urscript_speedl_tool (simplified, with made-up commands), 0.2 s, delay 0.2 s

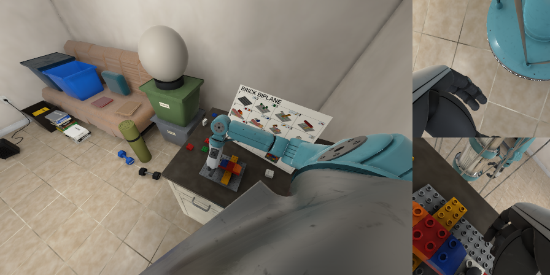R 44 575 328, 9 97 22, -42 23 -88, 27, tips 16 18 106, 16 76 108, 6 43 74. L -174 941 -318, 34 72 -60, 44 -69 -58, 52, tips 15 -13 124, 21 -80 125, 4 -80 125. Base. Head -34 49. Camera 1533, 0 75 66, 100 0 0

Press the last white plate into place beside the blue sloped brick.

right: speedl(in_tool([0.078, -0.008, -0.076, -0.01, 0.09, 0.42]), a=5)
right: rq_move(181)
right: set_thumb([0.006, 0.001, 0.001])
right: set_index([0.000, 0.000, 0.000])
right: set_middle([0.000, 0.000, 0.000])
left: speedl(in_tool([0.000, 0.000, 0.000, 0.00, 0.00, 0.00]), a=5)
left: rq_move(117)
left: set_thumb([0.000, 0.000, 0.000])
left: set_index([0.000, 0.000, 0.000])
left: set_middle([0.000, 0.000, 0.000])
set_base([0.000, 0.000, 0.00])
set_head([0.00, 0.00])
